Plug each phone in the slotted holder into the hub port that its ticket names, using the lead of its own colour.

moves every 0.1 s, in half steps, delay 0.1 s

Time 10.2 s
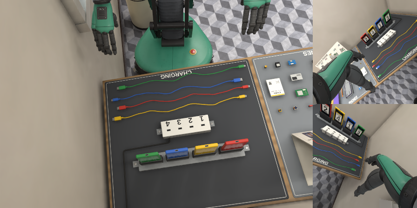C569 R442696385500600500495500400096t515488623i521606624m504606625r487607622l472604602e419673487 L557682388500600500505500600096t515512623i521394624m504394625r487393622l472396602e578670487

hold
R502500502
R507504511496496502500
R514508525492492503500e509512537
R521508542486486505500e519516562
R528504554481484507500e524518582
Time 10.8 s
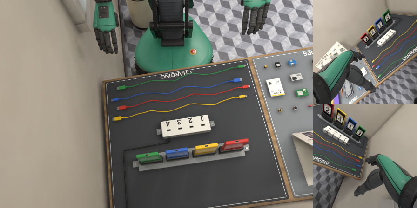C569 R444697387499600498498498400096t515488623i521606624m504606625r487607622l472604602e419674490 L557682388500600500505500600096t515512623i521394624m504394625r487393622l472396602e578670487

R527498564479482508500e525512596
R523492570477484510500e526506602
R515484567477486512500e526498602
R507478559479490512500e523492592
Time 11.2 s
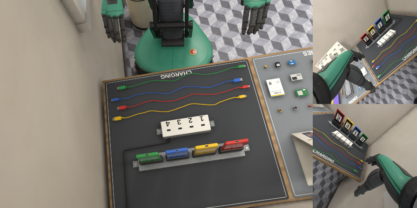C569 R449697399494598483510483402096t515488623i521606624m504606625r487607622l472604602e425676509 L557682388500600500505500600096t515512623i521394624m504394625r487393622l472396602e578670487

R500476546485494509500e518488572
R498482530489496507500e512490547
R499492514e508494525
Re503500508
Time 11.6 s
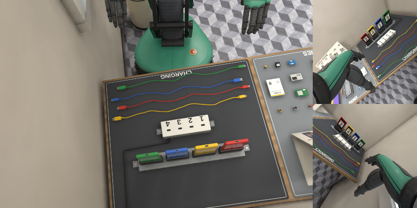C569 R449692409488595471517473405096t515488623i521606624m504606625r487607622l472604602e429674524 L557681388500600500505500600096t515512623i521394624m504394625r487393622l472396602e578669487

R500500500
hold
hold
R500502500 L500502500
R500516500e498516500 L500514500e506514500
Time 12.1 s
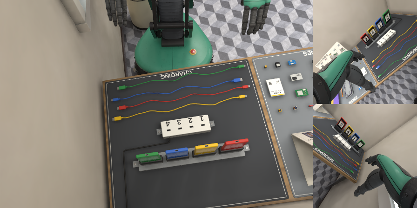C569 R449692409487595470517473405096t515488623i521606624m504606625r487607622l472604602e429674525 L557682388500600500505500600096t515512623i521394624m504394625r487393622l472396602e578670487

R500534500e496532500 L500534500e510530501
R500552502e496546502 L500552502e510544503
R500554500e496548502 L500556500e510546503
R500550500e496546500 L500550500e508544501
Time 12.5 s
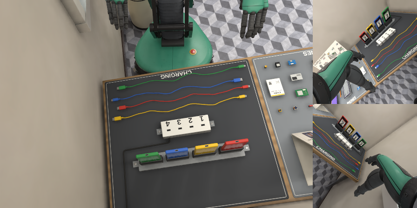C569 R449697409487595470517473405096t515488623i521606624m504606625r487607622l472604602e428679526 L557687388500600500505500600096t515512623i521394624m504394625r487393622l472396602e579674487

R500546500e496546500 L500544500e508542499
R500538500e498544498 L500536500e508542497
R500524500e498542494 L500524500e511536491
Le509518493
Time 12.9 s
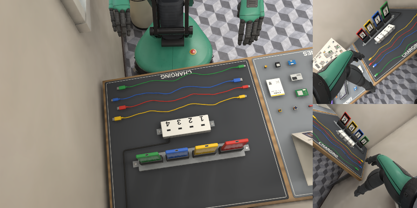C569 R449709409487595470517473405096t515488623i521606624m504606625r487607622l472604602e428689526 L557698388500600500505500600096t515512623i521394624m504394625r487393622l472396602e581683487

hold
hold
hold
hold
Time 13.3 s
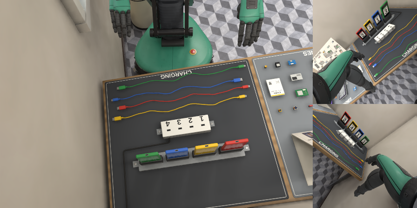C569 R449709409487595470517472405096t515488623i521606624m504606625r487607622l472604602e428692525 L557699388500600499505501600096t515512623i521394624m504394625r487393622l472396602e582686486

E497500
E486498
E474497
E471496
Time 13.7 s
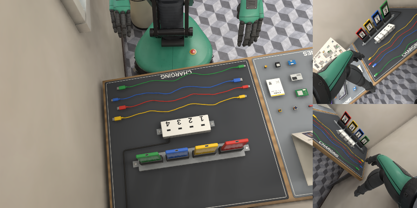C569 R449710409487595470517473405096t515488623i521606624m504606625r487607622l472604602e428692525 L557699388500600500505500600096t515512623i521394624m504394625r487393622l472396602e582686487

hold
hold
hold
hold
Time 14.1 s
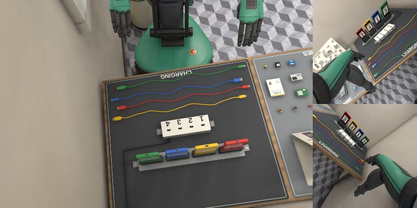C569 R449710409487595470517473405096t515488623i521606624m504606625r487607622l472604602e428692525 L557699388500600500505500600096t515512623i521394624m504394625r487393622l472396602e582686487

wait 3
B501501500
B505503499
B512505499
B519509498
